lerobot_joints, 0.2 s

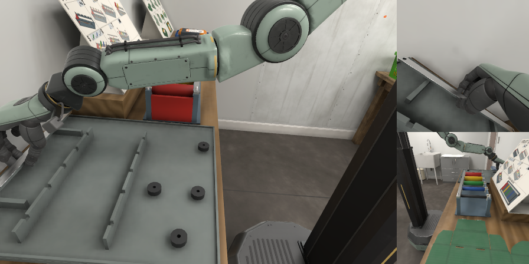R joints -9 35 47 -15 -35 20, 838 111 902, 20 -1 -98, 98 -3 20, 10, tips 19 41 148, 31 70 150, 8 71 149, -13 49 74. Torso joints 781. Base. Camera 485 516 1268, -4 -83 -55, -100 0 8
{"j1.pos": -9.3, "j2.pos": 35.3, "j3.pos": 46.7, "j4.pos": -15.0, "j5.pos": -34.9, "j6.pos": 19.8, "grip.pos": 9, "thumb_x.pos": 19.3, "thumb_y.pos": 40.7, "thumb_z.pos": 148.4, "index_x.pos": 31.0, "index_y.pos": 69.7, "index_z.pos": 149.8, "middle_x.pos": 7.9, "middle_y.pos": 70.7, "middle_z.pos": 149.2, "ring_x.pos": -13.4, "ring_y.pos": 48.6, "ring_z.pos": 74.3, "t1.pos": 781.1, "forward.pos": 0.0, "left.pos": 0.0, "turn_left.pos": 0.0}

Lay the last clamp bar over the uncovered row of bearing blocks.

{"j1.pos": -9.4, "j2.pos": 33.5, "j3.pos": 54.6, "j4.pos": -13.2, "j5.pos": -40.6, "j6.pos": 17.4, "grip.pos": 0, "thumb_x.pos": 22.4, "thumb_y.pos": 66.2, "thumb_z.pos": 138.9, "index_x.pos": 28.7, "index_y.pos": 57.1, "index_z.pos": 145.3, "middle_x.pos": 7.2, "middle_y.pos": 59.7, "middle_z.pos": 144.1, "ring_x.pos": -13.4, "ring_y.pos": 49.6, "ring_z.pos": 71.2, "t1.pos": 781.1, "forward.pos": 0.0, "left.pos": 0.0, "turn_left.pos": 0.0}
